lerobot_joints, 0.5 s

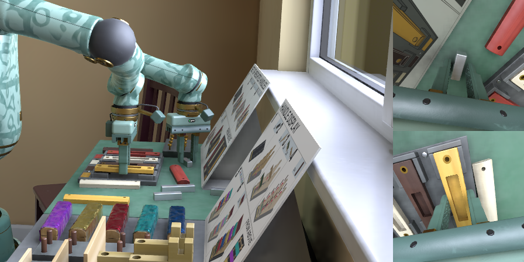R joints 87 32 -111 110 93 -81 121, 403 -125 36, 0 0 -100, -23 -97 0, 29. L joints 74 -9 -75 30 89 -93 -13, 587 11 22, 0 0 -100, -99 -17 0, 26. Torso joints 294. Camera 235 -1672 460, 21 95 -21, 98 -21 4
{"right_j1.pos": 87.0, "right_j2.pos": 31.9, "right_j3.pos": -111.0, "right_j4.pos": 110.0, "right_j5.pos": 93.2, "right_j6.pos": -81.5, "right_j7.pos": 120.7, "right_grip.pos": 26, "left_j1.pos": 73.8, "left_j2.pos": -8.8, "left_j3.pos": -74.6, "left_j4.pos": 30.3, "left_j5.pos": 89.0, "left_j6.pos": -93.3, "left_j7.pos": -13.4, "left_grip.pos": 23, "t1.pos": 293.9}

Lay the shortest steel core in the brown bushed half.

{"right_j1.pos": 85.7, "right_j2.pos": 31.5, "right_j3.pos": -111.1, "right_j4.pos": 108.7, "right_j5.pos": 91.8, "right_j6.pos": -80.5, "right_j7.pos": 120.1, "right_grip.pos": 0, "left_j1.pos": 73.7, "left_j2.pos": -8.6, "left_j3.pos": -74.7, "left_j4.pos": 30.8, "left_j5.pos": 88.8, "left_j6.pos": -93.2, "left_j7.pos": -13.2, "left_grip.pos": 23, "t1.pos": 293.9}
